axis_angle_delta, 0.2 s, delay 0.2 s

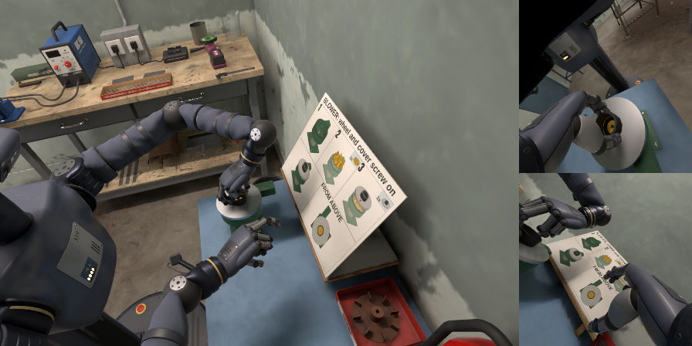R 555 -51 177, 67 24 -71, 51 55 66, 85, tips 15 -3 125, 24 97 126, 6 97 126, -10 40 66, -22 40 59. L 498 164 127, 0 0 -100, 96 28 0, 43, tips 23 -18 124, 23 -76 126, 4 -76 125, -10 -43 56, -22 -42 50. Base. Camera 555 -424 779, 2 71 -70, 98 -15 -12

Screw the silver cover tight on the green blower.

right position: 0.1 0.0 -0.1; rotation: 0.23 0.97 0.09 0.1; gripper: 8.6; thumb: 0.0 0.0 0.0; index: 0.0 -0.1 0.0; middle: 0.0 0.0 0.0; little: 0.0 0.0 0.0
left position: 0.1 -0.1 0.3; rotation: -0.25 0.27 -0.93 1.3; gripper: 4.5; thumb: 0.0 0.1 0.0; index: 0.0 -0.1 0.0; middle: 0.0 -0.1 0.0; ring: 0.0 0.1 0.0; little: 0.1 0.1 0.0
base: 0.0 0.0 0.0
